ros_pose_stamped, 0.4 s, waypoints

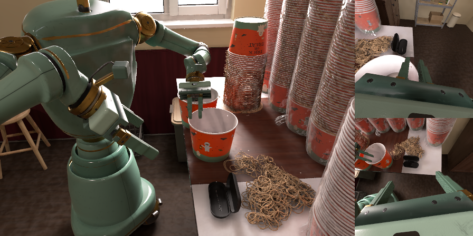R 597 -201 324, 32 59 -74, 88 -47 0, 110. L 477 124 182, 54 -66 -52, -81 -58 -9, 22. Camera 948 -479 632, -58 63 -52, 75 67 -2
right_pose: {position: {x: 0.5974, y: -0.2006, z: 0.3242}, orientation: {x: -0.801, y: -0.479, z: -0.308, w: 0.183}}
right_gripper: {position: 0.1096}
left_pose: {position: {x: 0.4773, y: 0.1245, z: 0.1822}, orientation: {x: 0.766, y: -0.419, z: 0.452, w: 0.185}}
left_gripper: {position: 0.0221}

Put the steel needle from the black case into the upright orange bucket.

right_pose: {position: {x: 0.5977, y: -0.2008, z: 0.3240}, orientation: {x: -0.801, y: -0.479, z: -0.308, w: 0.184}}
right_gripper: {position: 0.1100}
left_pose: {position: {x: 0.6046, y: 0.0729, z: 0.1522}, orientation: {x: 0.851, y: -0.437, z: 0.258, w: 0.132}}
